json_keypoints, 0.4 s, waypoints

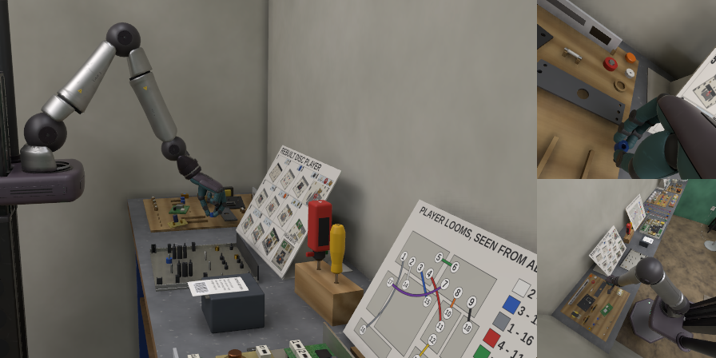R 540 8 868, 0 0 -100, 99 -17 0, 6, tips 15 36 124, 24 56 126, 6 58 125, -10 41 57, -22 41 51. Base. Camera 225 -1802 1368, 26 94 -21, 96 -26 1
{"arm": {"points": [539.9, 7.9, 988.0, 526.7, 9.9, 868.0, 552.5, 5.4, 867.9], "thumb": [15.0, 35.9, 124.0], "index": [24.4, 56.2, 125.7], "middle": [5.9, 57.9, 124.9], "ring": [-9.7, 41.4, 56.5], "little": [-21.8, 41.5, 51.3]}, "base": [0.0, 0.0, 0.000]}

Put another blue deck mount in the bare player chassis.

{"arm": {"points": [542.1, -5.9, 1113.8, 531.4, -4.2, 993.9, 551.1, -7.7, 993.7], "thumb": [17.0, 49.9, 119.1], "index": [22.3, 48.4, 122.7], "middle": [6.0, 52.4, 122.3], "ring": [-10.7, 43.0, 55.8], "little": [-21.2, 40.8, 52.1]}, "base": [0.1, 0.0, 0.000]}
